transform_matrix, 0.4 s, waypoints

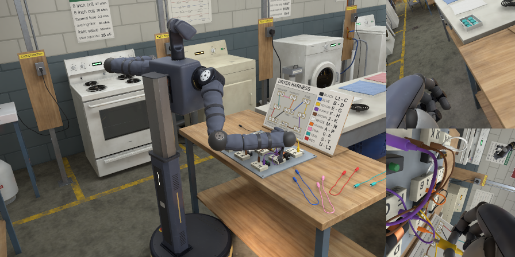R 297 -483 120, 88 15 -45, -14 99 5, 1, tips 18 35 106, 19 56 108, 7 46 62, -10 44 56, -22 42 50. L 319 432 271, -6 -33 -94, -99 17 0, 13, tips 17 -27 106, 18 -67 108, 6 -44 74, -10 -40 66, -21 -39 60. Base. Camera -1026 -1407 865, 58 72 -38, 75 -65 -8
right matrix: -0.452 -0.143 0.880 0.297 -0.020 0.988 0.150 -0.483 -0.892 0.050 -0.450 0.120; gripper: 0.001; thumb: 0.018 0.035 0.106; index: 0.019 0.056 0.108; middle: 0.007 0.046 0.062; ring: -0.010 0.044 0.056; little: -0.022 0.042 0.050
left matrix: -0.159 -0.986 -0.058 0.319 -0.928 0.169 -0.333 0.432 0.338 0.001 -0.941 0.271; gripper: 0.013; thumb: 0.017 -0.027 0.106; index: 0.018 -0.067 0.108; middle: 0.006 -0.044 0.074; ring: -0.010 -0.040 0.066; little: -0.021 -0.039 0.060
base: 0.000 0.000 0.000

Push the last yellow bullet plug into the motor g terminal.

right matrix: -0.459 -0.143 0.877 0.301 -0.022 0.989 0.149 -0.482 -0.888 0.049 -0.457 0.101; gripper: 0.000; thumb: 0.018 0.046 0.100; index: 0.021 0.046 0.102; middle: 0.007 0.046 0.061; little: -0.021 0.042 0.051
left matrix: -0.158 -0.986 -0.058 0.319 -0.928 0.169 -0.333 0.432 0.338 0.001 -0.941 0.271; thumb: 0.017 -0.027 0.105; ring: -0.010 -0.040 0.065; little: -0.021 -0.039 0.059
